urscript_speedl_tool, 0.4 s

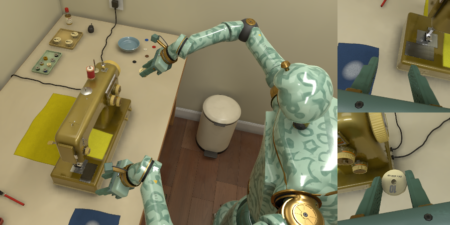R -39 854 953, -68 72 13, 20 1 98, 37. L -150 939 482, -70 70 14, 20 1 98, 50. Camera 1093, 5 76 65, 100 -7 0

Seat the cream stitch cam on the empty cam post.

speedl(in_tool([0.135, -0.159, -0.086, 0.00, 0.00, 0.00]), a=5) # right
rq_move(255) # right
speedl(in_tool([0.000, 0.000, 0.000, 0.00, 0.00, 0.00]), a=5) # left
rq_move(140) # left
